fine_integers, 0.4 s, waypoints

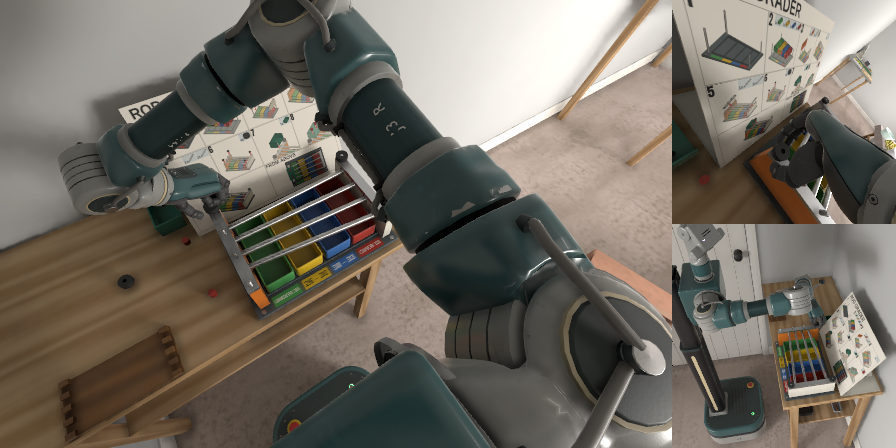R 537 0 136, 0 0 -100, 39 -92 0, 32, tips 16 23 124, 24 71 125, 7 71 125, -10 42 59, -22 39 55. Base. Head -32 59. Camera 112 -37 627, 44 -28 -85, -53 -85 0
53719,-43,13621,-30778,-6248,-82,3244,1632,2323,12412,2403,7054,12489,651,7080,12503,-961,4181,5911,-2200,3924,5504,0,0,0,-5591,10221

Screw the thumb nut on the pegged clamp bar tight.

53653,-238,13605,-25000,-18989,-20,3354,1611,2311,12413,2403,7154,12489,650,7080,12499,-1005,4154,6291,-2119,3936,5725,19,-14,3,-5588,10219
